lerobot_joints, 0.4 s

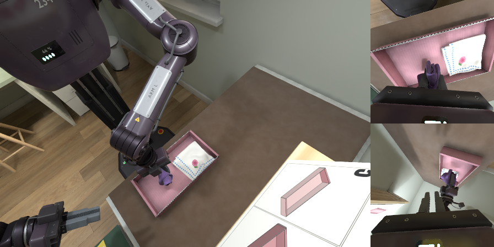R joints -8 48 8 105 -68 13 172, 456 -222 255, 35 81 -47, -86 8 -51, 12. L joints 68 5 -103 78 -73 -31 -37, 438 -14 90, 19 10 -98, 33 93 16, 15. Torso joints 826. Base. Camera 696 -22 736, -46 28 -84, 68 72 -14
{"right_j1.pos": -7.6, "right_j2.pos": 48.1, "right_j3.pos": 7.9, "right_j4.pos": 104.8, "right_j5.pos": -67.9, "right_j6.pos": 13.4, "right_j7.pos": 172.5, "right_grip.pos": 11, "left_j1.pos": 68.1, "left_j2.pos": 5.1, "left_j3.pos": -102.7, "left_j4.pos": 78.2, "left_j5.pos": -73.4, "left_j6.pos": -30.7, "left_j7.pos": -37.0, "left_grip.pos": 14, "t1.pos": 826.3, "forward.pos": 0.0, "left.pos": 0.0, "turn_left.pos": 0.0}

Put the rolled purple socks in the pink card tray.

{"right_j1.pos": -7.6, "right_j2.pos": 48.1, "right_j3.pos": 7.9, "right_j4.pos": 104.8, "right_j5.pos": -67.9, "right_j6.pos": 13.4, "right_j7.pos": 172.5, "right_grip.pos": 11, "left_j1.pos": 66.9, "left_j2.pos": 1.3, "left_j3.pos": -105.0, "left_j4.pos": 73.4, "left_j5.pos": -74.8, "left_j6.pos": -32.6, "left_j7.pos": -35.8, "left_grip.pos": 9, "t1.pos": 826.3, "forward.pos": 0.0, "left.pos": 0.0, "turn_left.pos": 0.0}
